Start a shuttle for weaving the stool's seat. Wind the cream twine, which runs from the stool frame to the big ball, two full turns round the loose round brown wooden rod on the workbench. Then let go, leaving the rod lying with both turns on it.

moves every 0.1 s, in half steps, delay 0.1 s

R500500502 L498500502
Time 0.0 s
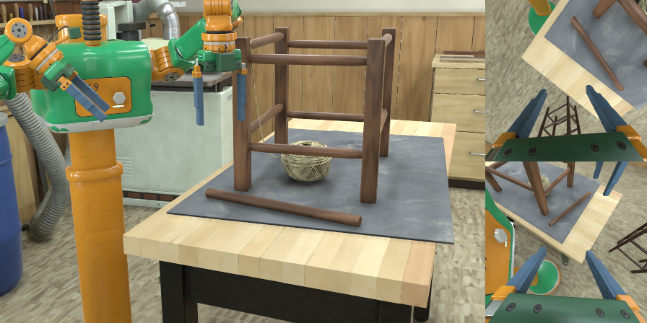C516 R425560553565575513515504401080e353549528 L488561538500600500591500542080e488511589

R498496502 L500496502
R498486502e500486500 L500486502e500486498
R500470502e500472500 L498470502e500470498
R500458504e500458500 L498458504e500458498
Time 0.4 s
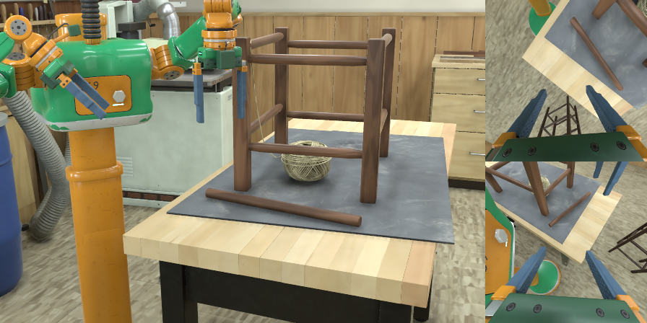C516 R425558553565575513515504401080e353548528 L488559538500600500591500542080e488510589

R498448504e502452498 L498448504e496456498
R498446502e504450498 L500446502e494456496
R500452502e502456498 L500452502e496458496
R500458502e500460500 L498458502e498458498
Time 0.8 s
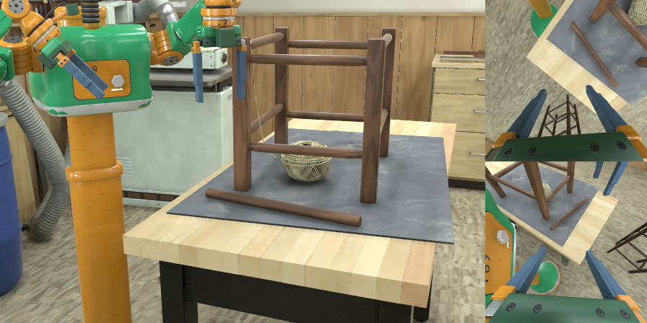C516 R425547553565575513515504401080e353537527 L488548538500600500591500542080e488500589

R500458502e500460500 L498458502e498458498
R498458502e500460500 L498458504e500460498
R498456502e500458500 L498456504e500460498
R498458502e500460500 L498458502e500460498
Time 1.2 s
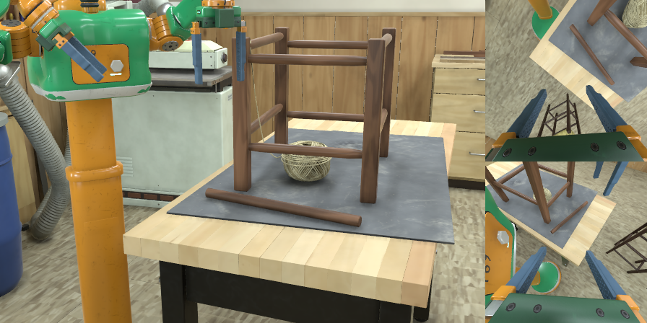C516 R425537553565575513515504401080e353526527 L488537538500600500591500542080e488489589

R500458502e500458500 L500458502e498458496
R500460502e500460500 L500460502e498458498
R500466502e496466502 L498466502e502462498
R498480504e494478504 L498480504e504472500
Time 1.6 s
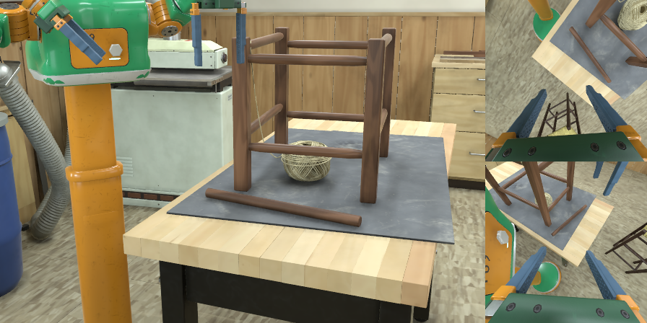C516 R425529553565575513515504401080e353519527 L488530538500600500591500542080e488482589

hold
hold
hold
hold
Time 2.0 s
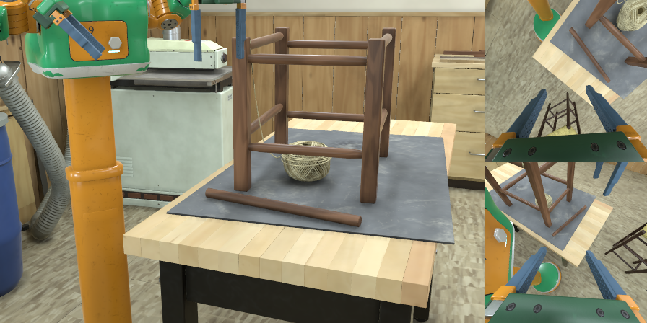C516 R425528553565575513515504401080e352516528 L488528538500600500591500542080e488478589

R496502496504504498460 L506504506502508496466
R493504488510508497460 L513508509504516492500
R489506481516512495460 L521514511509524491500
R487508477520516493500 L525516514511530489500
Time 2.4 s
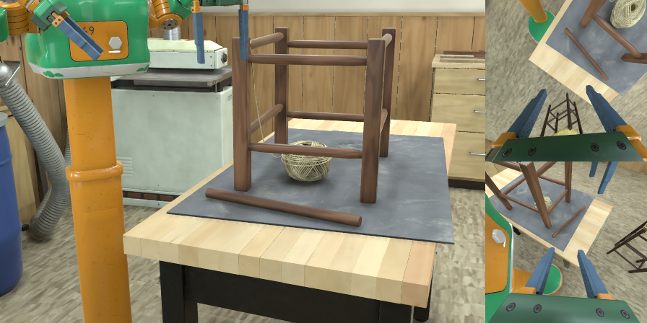C516 R424528551567573515512509401035e350518529 L490530539503600502594496534080e488478589

R487512475522518493500 L529518514511534487500
R485512475524516493500 L531518512511534485500
R485512477524516493500 L531518510511536485500
R487514477522518493500 L531518510511536485500
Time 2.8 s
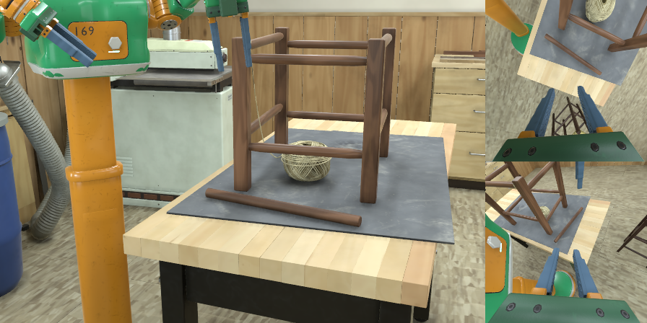C516 R422531545572566519501527404028e340523535 L497534541514599508598485510046e489480588

R487516479522518495500 L530518508511534485500
R487516481524518495500 L528516506511534485500
R489516483524518493500 L528516502511534485500
R489516483524518493500 L526516500511536487500e496502494
